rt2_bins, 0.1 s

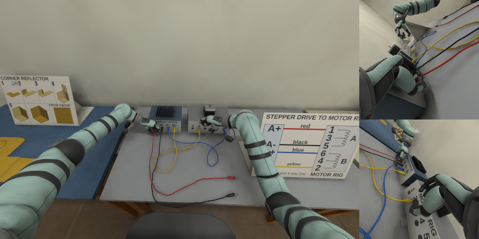R 526 -113 116, 18 23 -96, 60 75 29, 14, tips 14 21 91, 14 58 92, 5 37 62. L 549 157 38, 0 -30 -96, -2 96 -30, 0, tips 15 -32 90, 16 -43 92, 6 -38 53. Base. Camera 110 4 598, 70 3 -71, 4 -100 0

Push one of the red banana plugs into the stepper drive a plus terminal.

0 128 128 128 128 128 128 211 128 128 128 128 128 128 128 128 128 127 128 128 128 128 128 248 128 136 131 126 120 131 128 129 130 128 128 128
